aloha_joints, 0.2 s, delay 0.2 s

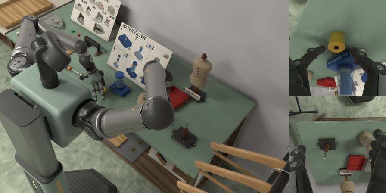R joints 3 133 14 137 -64 40 61, 345 -339 303, 0 1 -100, 0 100 1, 126, tips 0 -75 145, 23 74 147, 0 74 147, -23 74 147. L joints 94 51 -114 121 -51 -12 10, 474 152 45, 20 -28 -94, 82 57 0, 47, tips 0 33 145, 23 -103 129, 0 -32 147, -23 -101 131. Torso joints 714. Base. Camera -400 -777 1381, 55 38 -74, 61 -79 4
[1.645, 0.885, -1.992, 2.117, -0.884, -0.218, 0.167, 0.37, 0.000, 0.033, 0.145, 0.023, -0.103, 0.129, 0.000, -0.032, 0.147, -0.023, -0.101, 0.131, 0.059, 2.316, 0.244, 2.387, -1.120, 0.692, 1.056, 1.00, 0.000, -0.075, 0.145, 0.023, 0.074, 0.147, 0.000, 0.074, 0.147, -0.023, 0.074, 0.147, 0.714, 0.000, 0.000, 0.000]

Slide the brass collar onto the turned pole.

[1.606, 0.878, -2.001, 2.094, -0.851, -0.244, 0.136, 0.37, 0.000, 0.033, 0.145, 0.023, -0.102, 0.129, 0.000, -0.032, 0.147, -0.023, -0.103, 0.129, 0.058, 2.316, 0.244, 2.387, -1.119, 0.692, 1.056, 1.00, 0.000, -0.075, 0.145, 0.023, 0.074, 0.147, 0.000, 0.074, 0.147, -0.023, 0.074, 0.147, 0.714, 0.000, 0.000, 0.000]
